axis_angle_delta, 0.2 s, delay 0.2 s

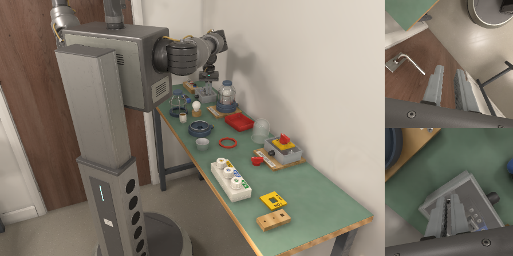R 643 -106 914, 0 -1 -100, -40 92 0, 8. L 420 310 1300, 0 0 -100, -100 5 0, 17. Base. Camera -800 -748 1585, 77 40 -50, 45 -89 -2

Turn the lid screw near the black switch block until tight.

right position: 0.0 0.0 -0.1; rotation: 0.00 0.00 -1.00 53.1; gripper: 0.0
left position: 0.0 0.0 0.0
